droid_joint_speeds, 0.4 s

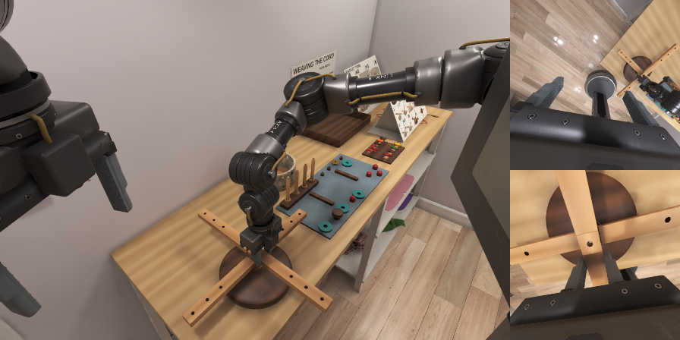R joints 78 12 -108 83 -69 -9 8, 512 -106 919, 0 0 -100, -46 -89 0, 32. L joints 134 14 -131 74 -78 48 139, 588 237 1351, 0 0 -100, 0 -100 0, 110. Torso joints 892. Camera 367 357 1552, 25 -78 -58, -96 -28 -5

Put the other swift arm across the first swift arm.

[-0.05, -0.02, -0.02, -0.06, 0.04, -0.02, -0.04, 1.00, 0.00, 0.00, 0.00, 0.00, 0.00, 0.00, 0.00, 0.00, 0.000]
